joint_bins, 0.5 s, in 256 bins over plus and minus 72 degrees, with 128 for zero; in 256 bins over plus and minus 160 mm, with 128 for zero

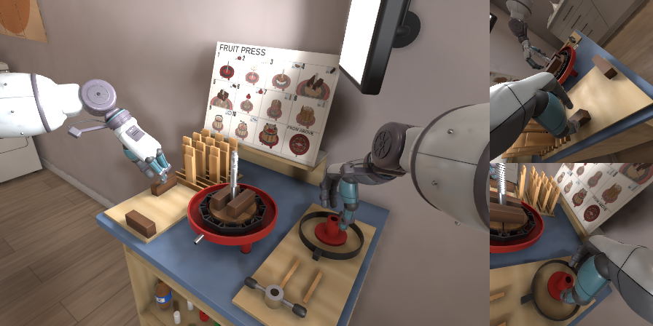R joints 91 33 -98 73 92 -36 -13, 838 -95 85, 0 0 -100, 66 75 0, 60, tips 22 18 153, 30 98 155, 6 99 155. L joints 36 57 -29 96 88 -59 -76, 658 374 72, 32 4 -95, -15 99 0, 17, tips 21 -32 153, 23 -84 155, 9 -55 93. Torso joints 535. Base. Camera 273 -244 489, 70 54 -47, 63 -78 5

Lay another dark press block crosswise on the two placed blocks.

128 128 128 128 128 128 128 129 128 128 128 128 128 128 128 128 128 126 126 127 125 127 130 125 26 128 124 128 128 131 128 128 128 128 128 128 128 128
